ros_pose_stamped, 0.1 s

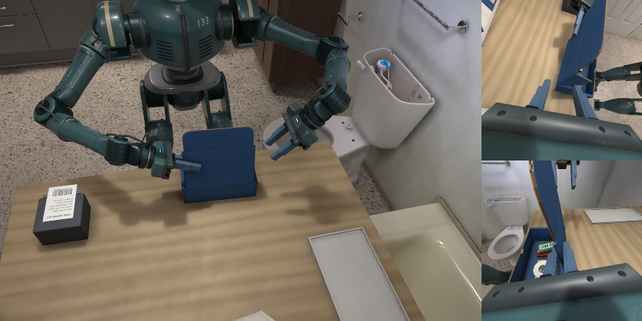R 514 -35 150, 12 92 -36, 97 -4 22, 8. L 548 173 209, -2 -67 -74, -100 3 1, 44. Base. Camera 1167 -98 924, -63 19 -75, 24 97 4
right_pose: {position: {x: 0.5143, y: -0.0346, z: 0.1500}, orientation: {x: -0.550, y: -0.616, z: -0.465, w: 0.321}}
right_gripper: {position: 0.0082}
left_pose: {position: {x: 0.5478, y: 0.1730, z: 0.2089}, orientation: {x: 0.652, y: -0.668, z: 0.249, w: 0.259}}
left_gripper: {position: 0.0439}
base: {forward: 0.0000, left: 0.0000, turn_left: 0.000}

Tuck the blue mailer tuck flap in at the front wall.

right_pose: {position: {x: 0.5063, y: -0.0352, z: 0.1469}, orientation: {x: -0.519, y: -0.638, z: -0.494, w: 0.284}}
right_gripper: {position: 0.0001}
left_pose: {position: {x: 0.5389, y: 0.1417, z: 0.2399}, orientation: {x: 0.683, y: -0.697, z: 0.155, w: 0.152}}
